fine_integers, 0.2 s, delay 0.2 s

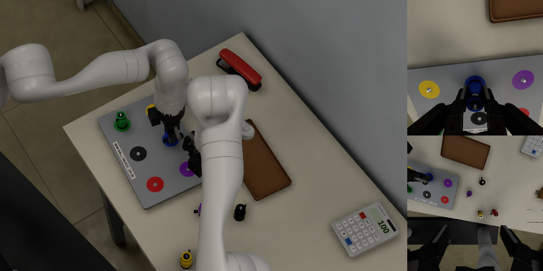R 378 -263 302, 0 0 -100, 0 -100 0, 85. L 485 -24 56, 0 0 -100, -40 -92 0, 27. Camera -112 -672 1594, 37 33 -87, 70 -71 3
37753,-26295,30243,-31413,8,-10,8529,48549,-2399,5594,-30744,6455,3,2687

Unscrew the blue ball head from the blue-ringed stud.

37760,-26294,30241,-31411,9,-15,8533,48553,-2387,5498,-31408,-749,3,1726
